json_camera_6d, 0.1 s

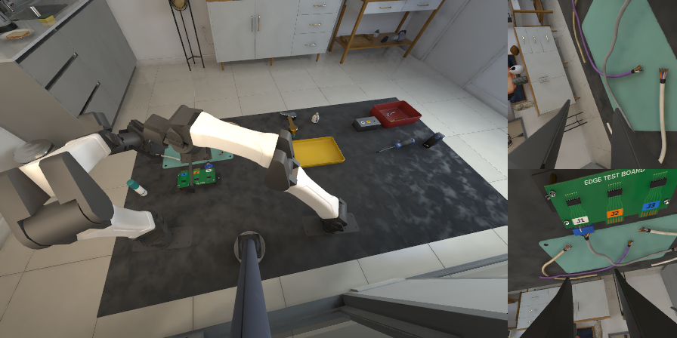R -195 -36 621, -11 -6 99, -98 16 -10, 48. L -338 -105 654, 39 -35 85, -44 75 50, 48. Camera 633, 0 -55 -83
{"right": {"position": [-0.195, -0.036, 0.621], "rotation": [0.149, 0.986, 0.075, -0.983, 0.156, -0.099], "gripper": 0.048}, "left": {"position": [-0.338, -0.105, 0.654], "rotation": [0.810, 0.570, -0.138, -0.439, 0.745, 0.502], "gripper": 0.048}}

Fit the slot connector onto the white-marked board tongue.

{"done": true}
